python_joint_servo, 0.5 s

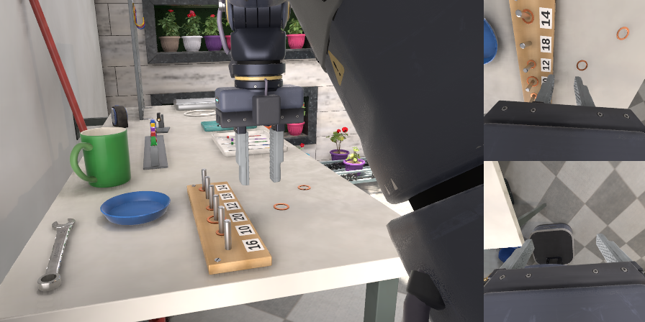R joints -12 22 6 79 -22 86 21, 476 -172 978, 0 0 -100, 0 -100 0, 110. L joints -8 36 1 78 -22 71 16, 539 190 861, 0 0 -100, 0 -100 0, 34. Torso joints 372. Camera 43 326 1030, 94 -21 -28, -22 -97 -2
right.servo_j([-0.211, 0.385, 0.110, 1.386, -0.375, 1.493, 0.368])
right.gripper.move(0.110)
left.servo_j([-0.133, 0.621, 0.009, 1.367, -0.376, 1.232, 0.284])
left.gripper.move(0.034)
torso.move(0.372)

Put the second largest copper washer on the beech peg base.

right.servo_j([-0.211, 0.383, 0.110, 1.387, -0.375, 1.493, 0.368])
left.servo_j([-0.178, 0.717, 0.011, 1.327, -0.380, 1.190, 0.348])
